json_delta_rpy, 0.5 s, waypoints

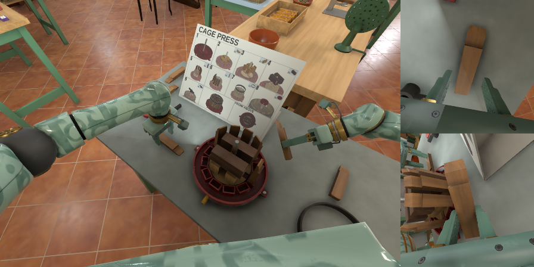R 399 -337 86, 18 74 -65, 42 -66 -62, 29. L 513 71 42, 7 5 -100, -68 74 0, 54. Base. Camera 122 -10 592, 57 -8 -82, -13 -99 0

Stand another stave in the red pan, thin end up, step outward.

{"right": {"position": {"x": -38.3, "y": 56.4, "z": 14.9}, "rotation": {"roll": 9.8, "pitch": -37.1, "yaw": 13.5}, "grip": 0.17}, "left": {"position": {"x": 0.1, "y": 0.0, "z": 0.0}}}
